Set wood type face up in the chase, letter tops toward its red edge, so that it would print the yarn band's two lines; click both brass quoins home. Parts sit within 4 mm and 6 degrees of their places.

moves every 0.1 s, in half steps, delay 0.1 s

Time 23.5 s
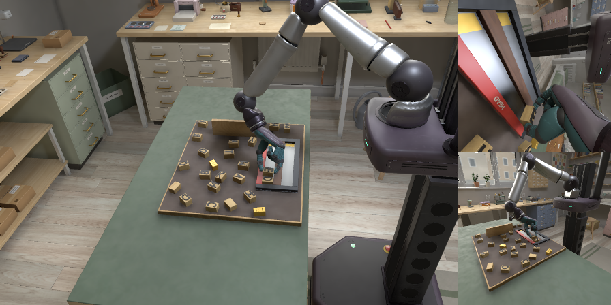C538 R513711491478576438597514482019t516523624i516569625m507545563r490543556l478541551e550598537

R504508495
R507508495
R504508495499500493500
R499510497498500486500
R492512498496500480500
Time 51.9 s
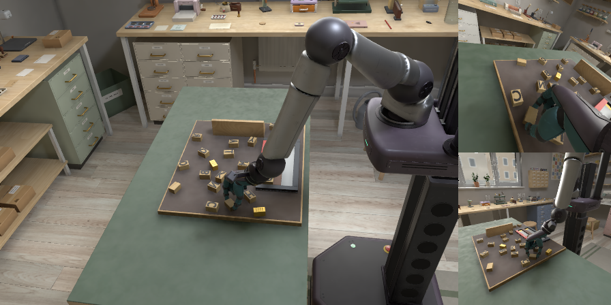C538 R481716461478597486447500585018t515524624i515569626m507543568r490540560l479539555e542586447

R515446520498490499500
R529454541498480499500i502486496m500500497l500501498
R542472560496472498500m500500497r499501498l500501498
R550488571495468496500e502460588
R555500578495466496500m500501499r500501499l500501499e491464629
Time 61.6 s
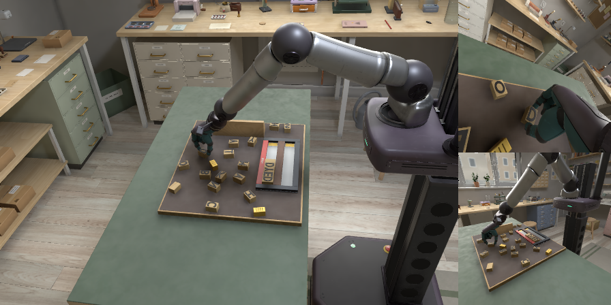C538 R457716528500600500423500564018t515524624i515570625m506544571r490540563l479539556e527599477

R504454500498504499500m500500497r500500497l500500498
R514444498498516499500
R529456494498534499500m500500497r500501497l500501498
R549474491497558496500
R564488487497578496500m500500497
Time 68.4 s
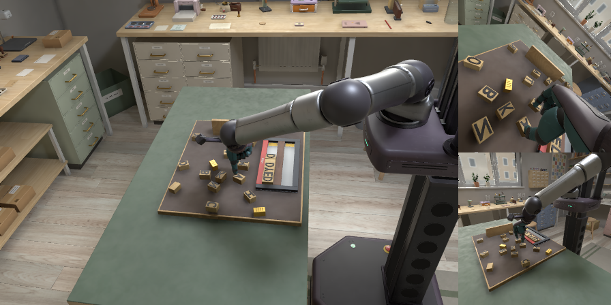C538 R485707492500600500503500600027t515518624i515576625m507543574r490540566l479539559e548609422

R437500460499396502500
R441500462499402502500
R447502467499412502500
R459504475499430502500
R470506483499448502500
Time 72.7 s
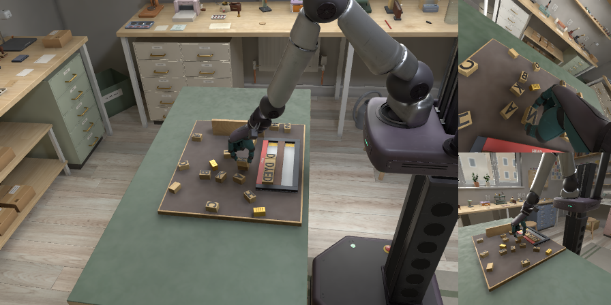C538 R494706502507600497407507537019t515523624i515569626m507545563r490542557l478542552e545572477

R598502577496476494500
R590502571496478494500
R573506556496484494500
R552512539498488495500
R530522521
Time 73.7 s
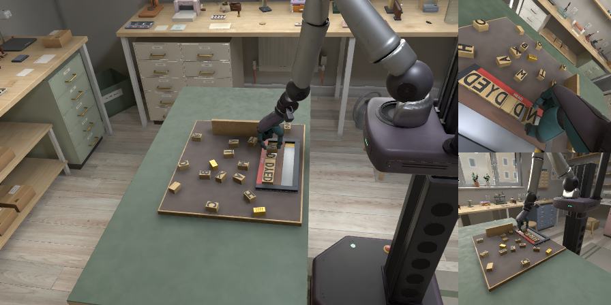C538 R518710520514599497403514518019t515523624i515569626m507545563r490542556l478542551e553570508

hold
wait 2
R503502499
hold
R502502496
hold
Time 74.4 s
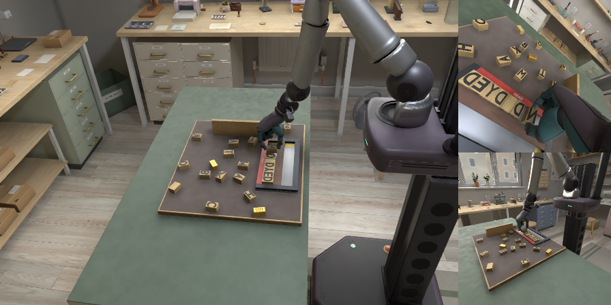C538 R518710520514599497403514518018t515523624i515569626m507545563r490542556l478542551e553571508

hold
hold
R500504500
R498506499
R497508496
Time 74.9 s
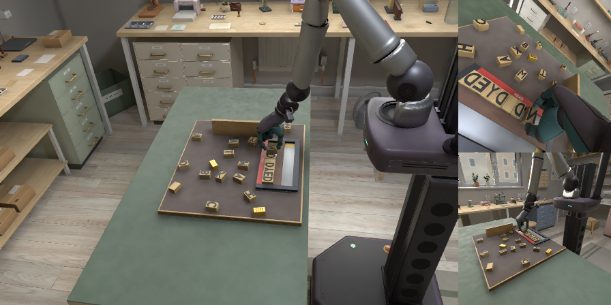C538 R518711520514599497403514518018t515523624i515569626m507545563r490542556l478542551e553571508

R498508495
R498508495
R495508496499500502500
R497508496500500509500
R502510496502500514500
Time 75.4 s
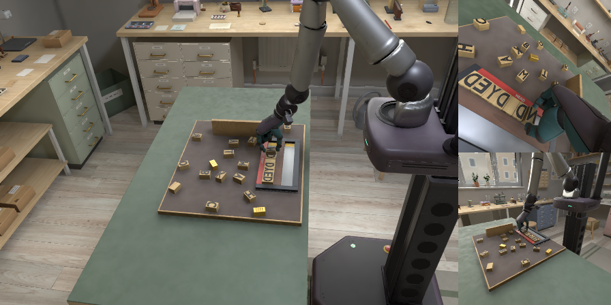C538 R517712519513599497403514518018t515523624i515569626m507545563r490542556l478542551e551572507

R509512495504500520500e474518481
R510514494505500522500
R509510495503500517500
hold
hold
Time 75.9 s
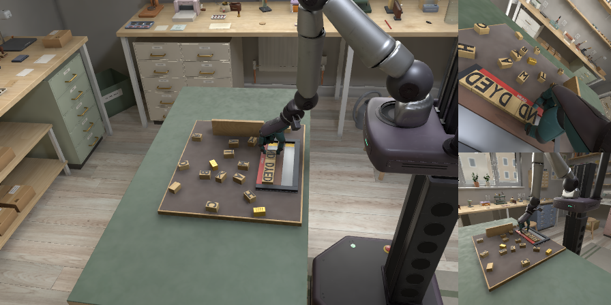C538 R518714518501600499402501518019t515523624i515569626m507545563r490542556l478542551e546576505

hold
Rt501511498i501489497
Rt500504499i500496499
Rt500499500i500501500
Rt500497500i500503500
Rt501496500i501503500
hold
Rt500499500i500503500m500499503r500499502l500499501
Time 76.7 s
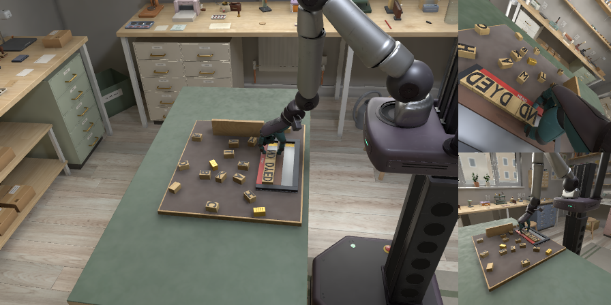C538 R518714518500600499402500518024t515519624i515572626m507545563r490542556l478542551e545577505

Rt500501500m500499505r500498503
Rl500500501
Rm500500504r500500502l501500501
R502500501t500499501m500500504r500500502l501499505
R502482501m500500505r500501504l501499504
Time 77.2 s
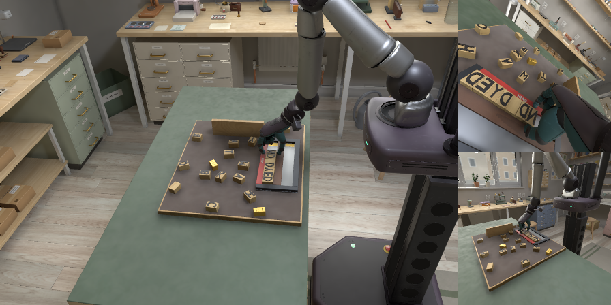C538 R518714518500600499402500518024t515520624i515575626m507544569r490541559l478541552e545577505

R501464498500498500500i500501500r500500504
R496458494504486500500t500499500m500500503r500501503l500500502
R491468487507468499500r500500502
R480482477511442501500r500500502l500500502
R470494470514422503500l500500502
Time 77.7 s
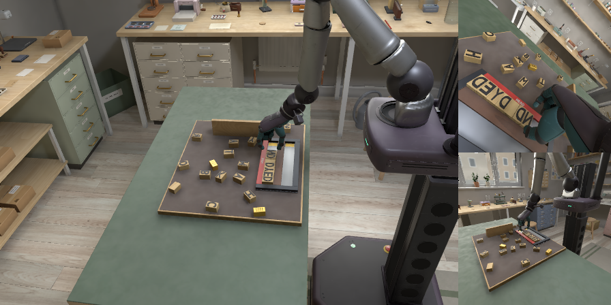C538 R517708517500600502400500507027t515518625i515576626m507543574r490541564l478540557e551571504

R467500464518406504500r500499501
R467502462519400507500r500499501e500506513
R468502460518398509500
R468502460516398512500l501499501
R468502460513396515500
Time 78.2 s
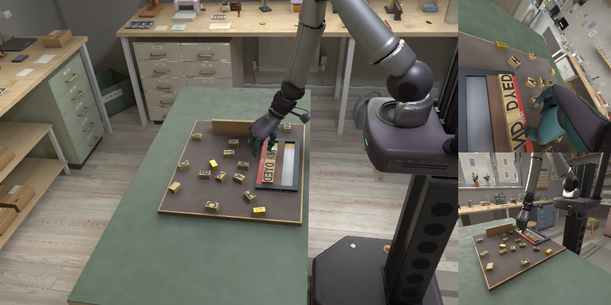C538 R509707509491599513420500440027t515518625i515576626m507543574r490540566l478540559e552571507

R467502462512396517500
R469504463509396518500
R468504465506398519500
R469504467502398519500
R468502469499398520500
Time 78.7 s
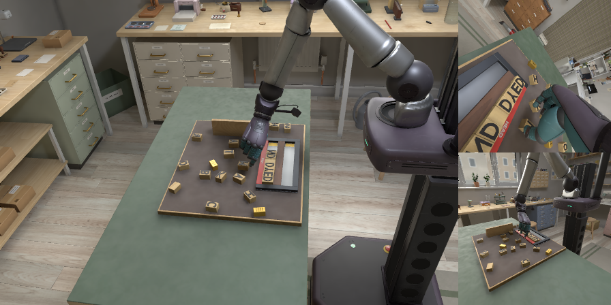C538 R500707501469595505485500401027t515518625i515576626m507543574r490540566l479539560e546577507

R467502468497396521500
R464502469493398519500
R466504470491404518500
R468504475491414514500
R477506480492432512500
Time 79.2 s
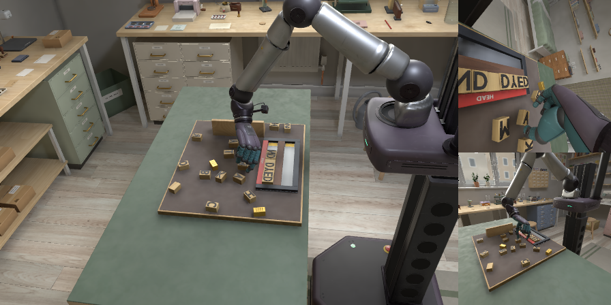C538 R492707493464589474558500418027t515518625i515576626m507543574r490540566l479539560e537587505

R482508487492450507500
R491514491496472505500
R495516496
R501514498
R502508501500500500500
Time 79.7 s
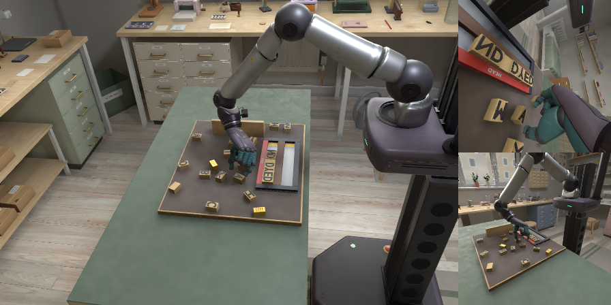C538 R489709490469587461579500438027t515518625i515576626m507543574r490540566l479539560e532595503

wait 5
R502500501
hold
hold
R501514503
R500530504e494520513
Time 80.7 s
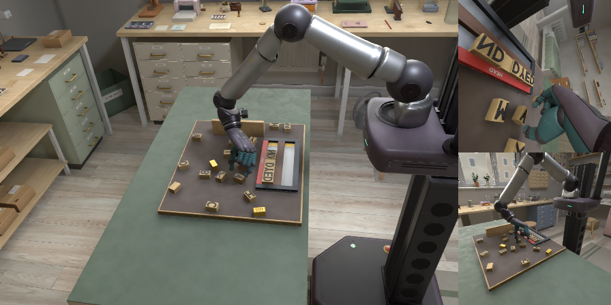C538 R489710490469587461579500438027t515518625i515576626m507543574r490540566l479539560e532596503

R500536504
R501530503t500506500i500495500
hold
R502508501i500494500
Rt500505500i500494500
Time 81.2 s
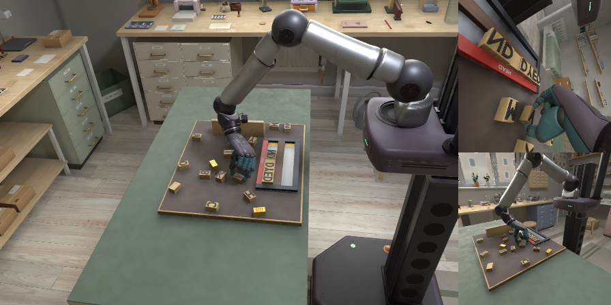C538 R489715490469587461579500438020t515522625i515572626m507543574r490540566l479539560e530600505

Rt500503499i500496499
Rt500508498i501492498m500500498r500500498l500501498
Rt501514496i502487496m500500497r500500497l501500497
Rt501515497i502486497m500500497r500500497l501500497
Rt501515497i502486497m500500497r500500497l501500497
Rm500500497r500500497
R503498499m500500497r500500497l500500498
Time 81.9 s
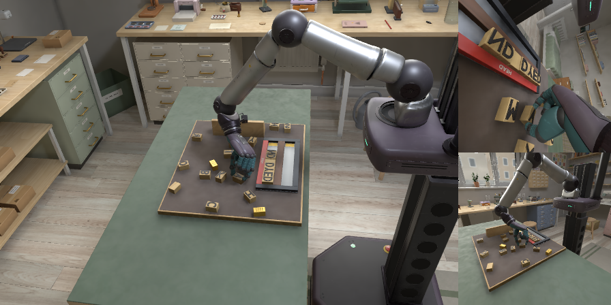C538 R489715491469587461579500438018t515524624i515570625m507544571r490540563l479539556e530600505

R503476499m500500497r500500497l500500498
R504454502500502500500
R510444507499516502500m500500497r500501497l500501498
R517454515501534503500
R528472525503558504500m500500497l500501498
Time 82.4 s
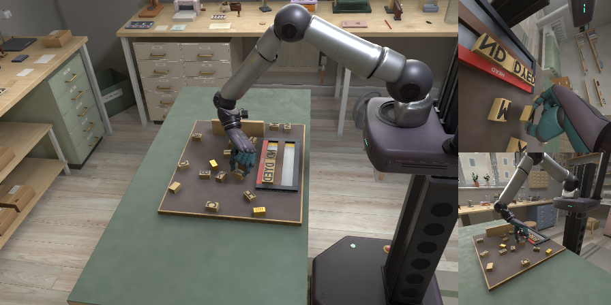C538 R489709491468587461577500437017t515524624i515570625m507544566r491540558l479540553e532595504

R536488531504578502500m500501498r499501499l500501499
R542498536504592502500
R545500540504600502500
R545500540505602503500t502514497r500502499l500501499
R543500539506602501500e565448532
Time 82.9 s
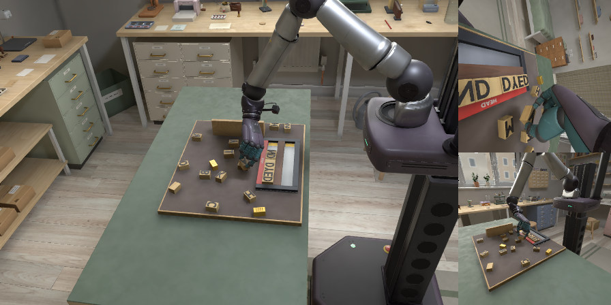C538 R495706498451586487531503405018t515524624i515570625m507545563r490541557l478541551e543581510

R542500538504598500500e557456525
R540502537505596498500
R538502536504594497500
R536502535504594497500e497476443
R534502539504596497500e480480413
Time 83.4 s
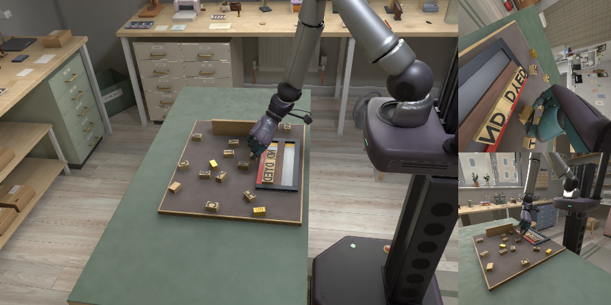C538 R504706508457586526458507409018t516524624i515570625m507545563r490543556l478542551e554573514

R533500543506600496500
R531500546506602496500
R533498547504604495500
R531500546504600495500
R528500543504594497500
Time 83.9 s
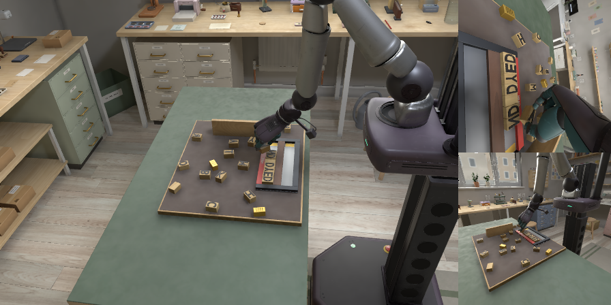C538 R513706518490587549409511461018t516524624i515570625m507545563r490543556l478542551e549570495

R520502536504578497500
R514506527503560499500
R506514519502538501500
R502524510
R500526504
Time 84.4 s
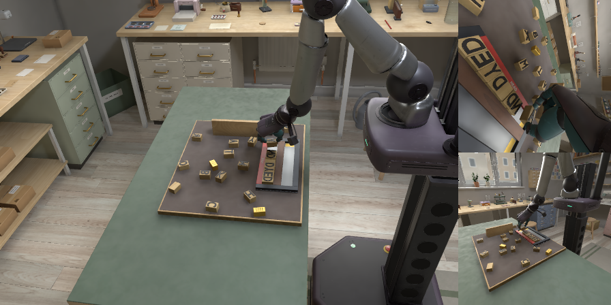C538 R519707525520586547402514515018t516524624i515570625m507545563r490543556l478542551e545573477

R499518502
R499510502500500500500
hold
hold
hold
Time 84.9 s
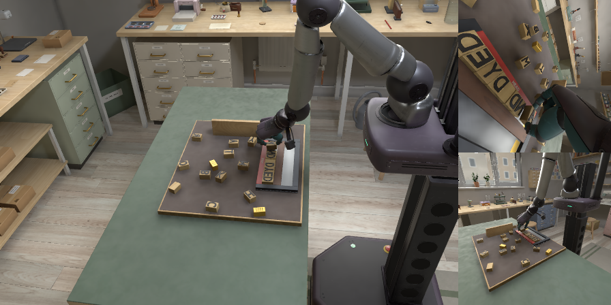C538 R519710525521586547403514517018t516524624i515570625m507545563r490543556l478542551e541576477

R503506495507500499500
R503510490513500500500
R499512488
R496508494508500502500
R498508499504500506500
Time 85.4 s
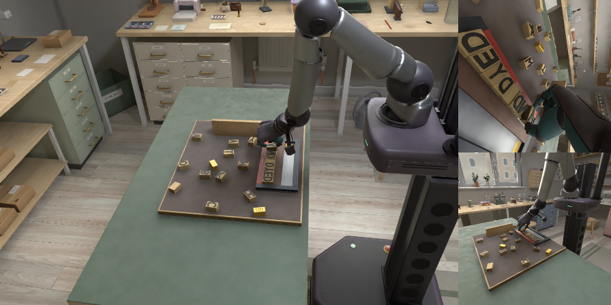C538 R518711524521583552403513518018t516524624i515570625m507545563r490543556l478542551e540580470

R504510500503500512500
R509514495504500520500
R512516495505500522500
R509512495503500517500
hold
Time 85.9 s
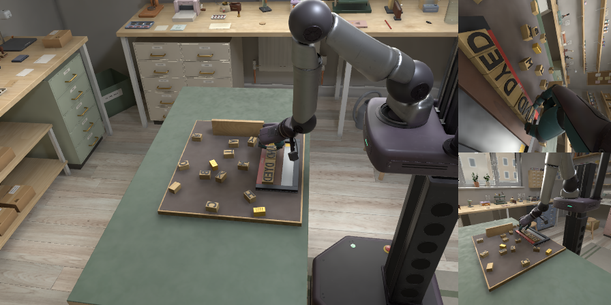C538 R519713523512583555402502519018t515524624i516570625m507545563r490543556l478542551e537584471

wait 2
Rt501511498i501489498
Rt500504499i500496499
Rt500499500i500501500
Rt500497500i500503500
Rt501496500i501504500
hold
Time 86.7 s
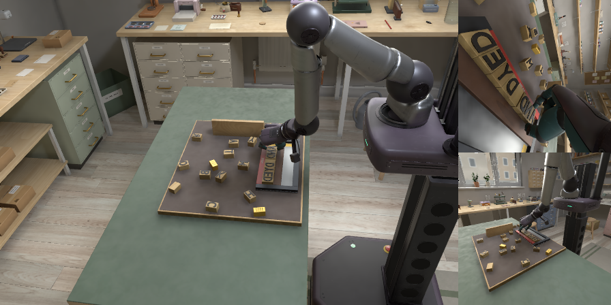C538 R519714523510583555402500519021t515522624i515572626m507545563r490543556l478542551e535585471

Rt500498500i500501500m500499504r500499502l500499501
Rm500499507r500498506l501498505
Rm500499507r500499504l500498504
Rm499500506r500497504l501499506
R501498503m499500504r500498504
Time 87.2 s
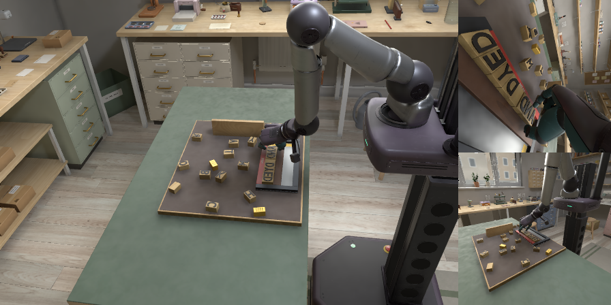C538 R519714523510583555402500519025t515519624i515574626m507543570r490541560l478540554e535585471

R502480501l501499504
R501464498499502502500t500499500i500501500m500500502l500500502
R494460481494510504500r500501502l500500501
R484470459487520505500
R467484426477536506500t500499500e545462444
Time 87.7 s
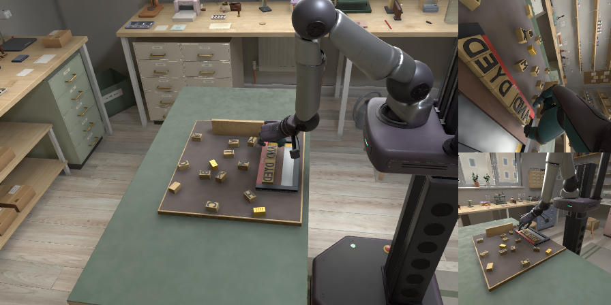C538 R519709522510584554402499520026t515519624i515575626m506543574r490540565l479539559e539580470

R455492400469548509500
R449498382464554514500
R448500374464556518500e533484450
R449500373464558523500e520484485
R450500373465560525500
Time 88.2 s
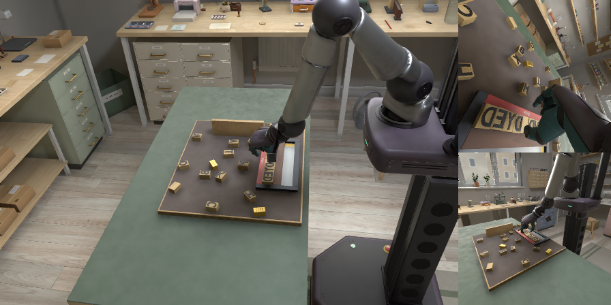C538 R509707500517594530414499551026t515518624i515576626m506543574r490540566l479539559e548575456

R455500378469558527500
R459502382473556527500
R469504405480546523500
R476508430487534518500
R485512462493520510500
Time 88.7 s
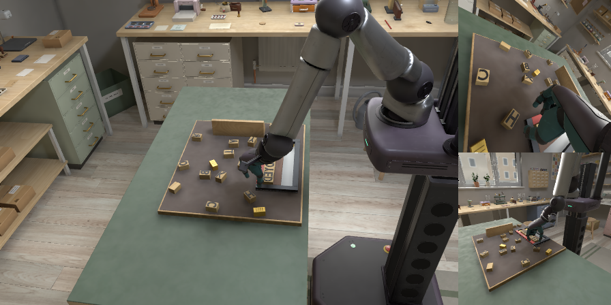C538 R499707473504600504443500582026t515518624i515576626m506543574r490540566l479539559e548575454

R495516482
R501514498
hold
hold
R502502501
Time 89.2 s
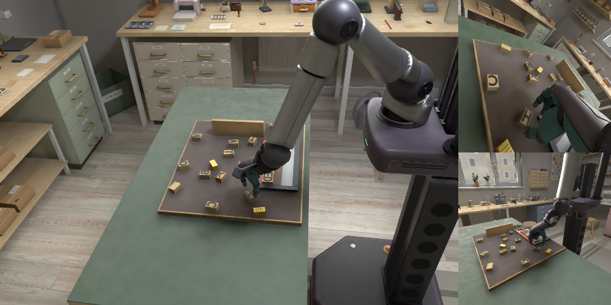C538 R496709468500600500450500587026t515518624i515576626m506543574r490540566l479539559e547578452

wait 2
R502514501499500502500
R501528503
R501536503e490524480
R503532504t500504500i500496500
R504520502t500505500i500494500
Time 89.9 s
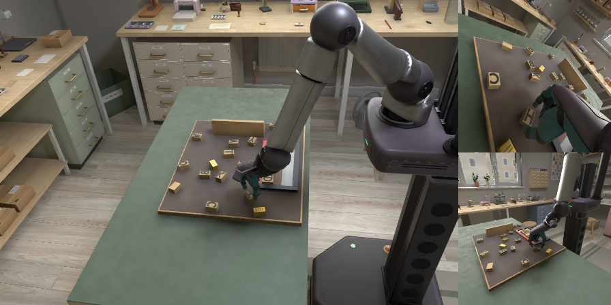C538 R496713468500600500450500587026t515518624i515576626m506543574r490540566l479539559e545581450

Rt500505500i500494500
Rt500505500i500494500
Rt500501499i500497499
Rt501507499i501492498m500500498r500500499l500500499
R502502501t501512497i501487496m500500497r500500497l500500497
Rt501515497i501486497m500500497l501500497
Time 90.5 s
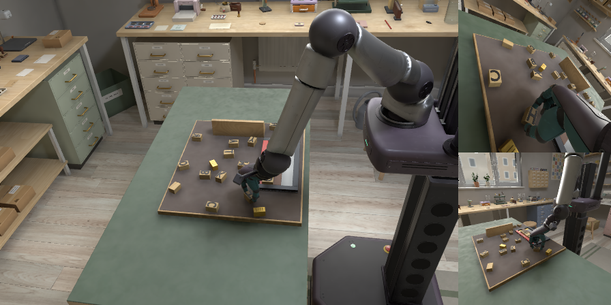C538 R496716468500600500450500587019t515522624i515569625m506543574r490540565l479539559e544583448

Rt501515497m500500497r500500497
Rm500500497r500500497l501501498
R502500501m500500497l501500498
R502480501m500500497r500500497l500500498
R503456504
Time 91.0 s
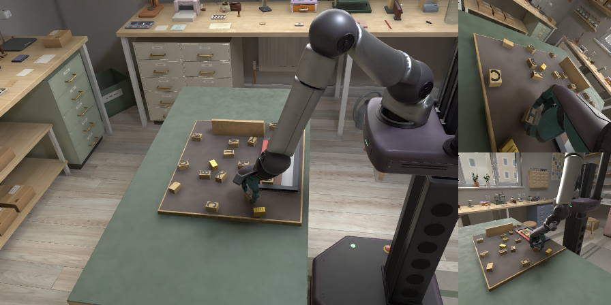C538 R496716468500600500450500587018t515523624i515569625m506543569r490540561l479540555e544583448

R508444520498492499500i502486496m500500497r500501497l500500498
R516452539496484498500
R525470568496474498500m500500497l500501498
R531486591496466498500e527470509
R537496598495464497500t500514497m500501498r499501499e518482504
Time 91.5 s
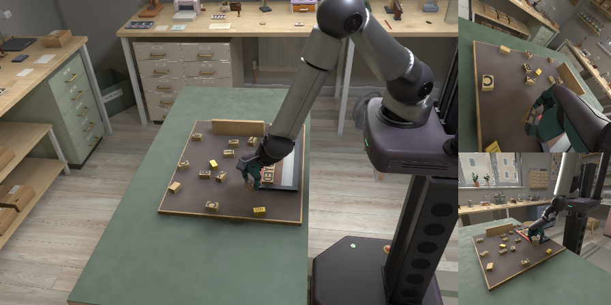C538 R498706473500600499443501582018t515523624i515569625m506543565r491541557l479540552e550574454

R538502590495466496500e502482541
R538502581496470494500m500502499r500501499l500501499e490476598
R532502580497470496500e490474635
R532502589497466496500e498474659
R537502598495460496500r499501499e513480673
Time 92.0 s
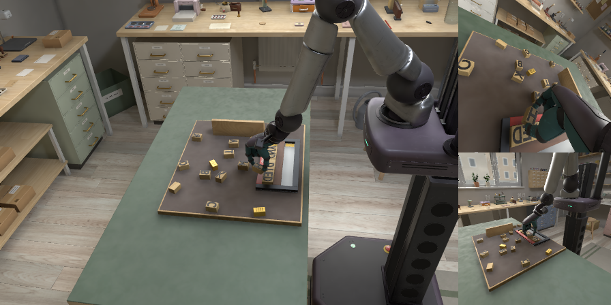C538 R505706492504600496425506566019t514523624i515569625m506545562r490542556l478542551e549569468

R542500610495456496500e531482678
R543500617495454496500e550488671
R545500618495454496500e566494661
R543502612496456494500e581500658
R540502604498460495500
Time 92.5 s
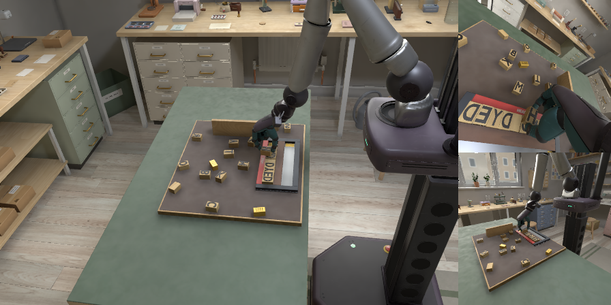C538 R513706512509600495410510543019t514523624i515569625m506546562r490543555l478542551e555567504

R532506585500468496500
R524512561499478497500
R514522531
R507528512
R502522501500498500500
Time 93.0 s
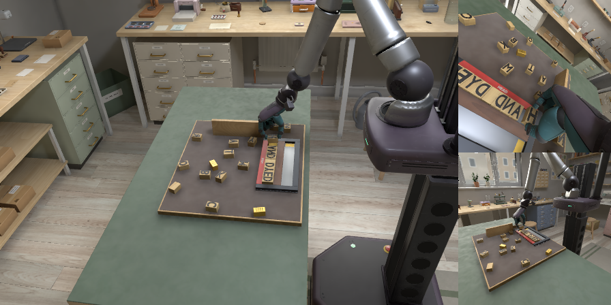C538 R520707532514599497403514518019t514523624i515569625m506546562r490543555l478542551e570570529

R501514498
hold
hold
hold
hold
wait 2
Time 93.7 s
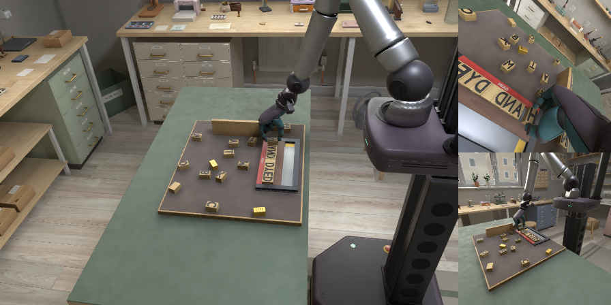C538 R520710532514599497403514518019t514523624i515569625m506546562r490543555l478542551e568573530

hold
R500506496
R497510492
R495512491
R494510495502500501500
R497510496503500508500
R503510495504500515500
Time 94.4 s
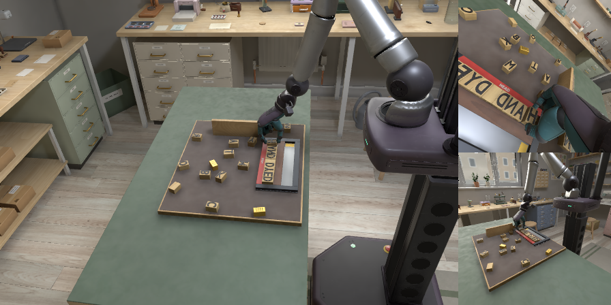C538 R519712531514599497403514518019t514523624i515568625m506546562r490543555l478542551e565574529

R509512495504500520500
R512514495503500521500
R509510495503500517500
hold
hold
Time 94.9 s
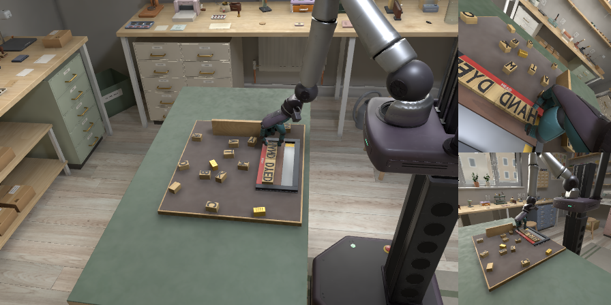C538 R520714530500600500402500518019t514522624i515568625m506546562r490543555l478542551e564577532

hold
hold
Rt500508499i501494499
Rt500499500i500499500
Rt500498500i500502500
Rt500496500i500503500
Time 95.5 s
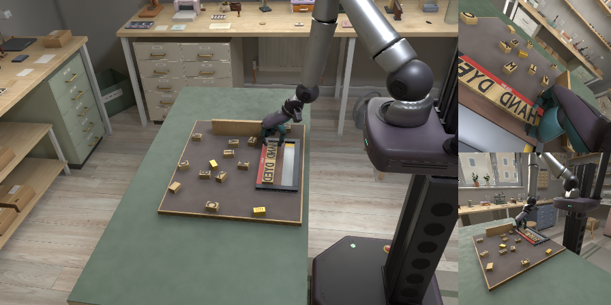C538 R520714530500600500402500518021t514521625i515570625m506546562r490543555l478542551e564577533

hold
hold
Ri500502500m500499505r500499502l500499501
Rt501501500m500498507r500498506l501498505
Rm500498507r500499504l500499504
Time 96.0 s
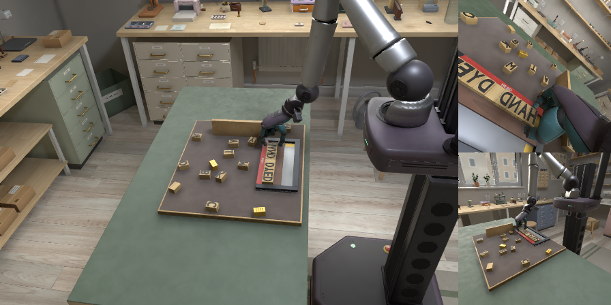C538 R520714530500600500402500518026t514518625i515573625m506545565r490542557l478541552e564577533

Rm500500506r500499507l500499503
R503492499i500501500m500500505l501498503
R503472499m500500502r500500504l501499503
R503454499t500499500i500502500m500500502r500500502
R502442501l501500502
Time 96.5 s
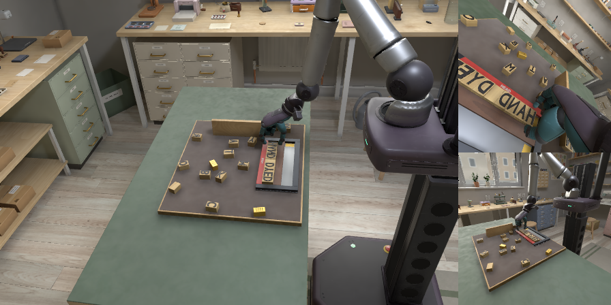C538 R520711530500600500402500518025t515519625i515575625m506543573r490540565l478539558e565576532

R502440510500502500500
R506440529500504500500l500500501
R510450561500506500500
R517464597500508500500
R520480623500512500500
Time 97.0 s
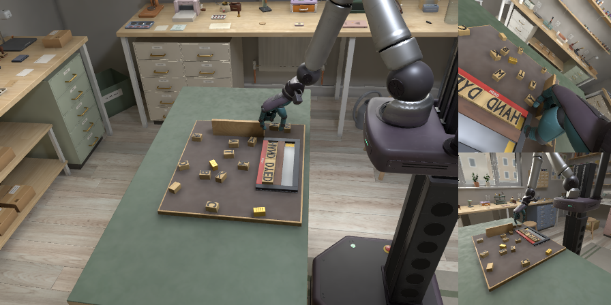C538 R521699536500600500402500520026t515518624i515576625m506543574r490540566l478539559e578566529

R523494636500514500500
R519512621500512500500
R516532590500508500500
R509550554
R506558525502502501500
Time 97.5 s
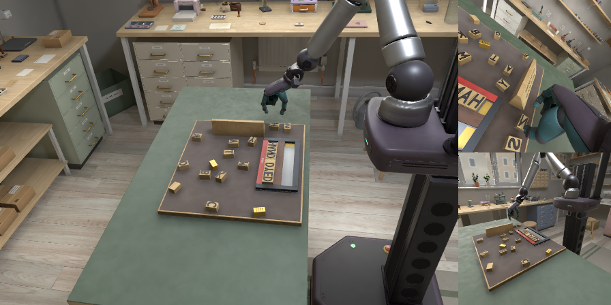C538 R525700561500600500404500528026t515518624i515576625m506543574r490540566l478539559e595573543

R501554507
R501542498
R501526498
hold
hold
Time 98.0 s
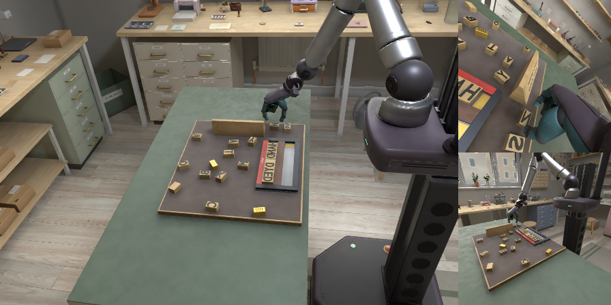C538 R525709563500600500404500529026t515518624i515576625m506543574r490540566l478539559e590579548

hold
hold
R502518496
R502532496
R502538496
R501530498t500505500i500495500
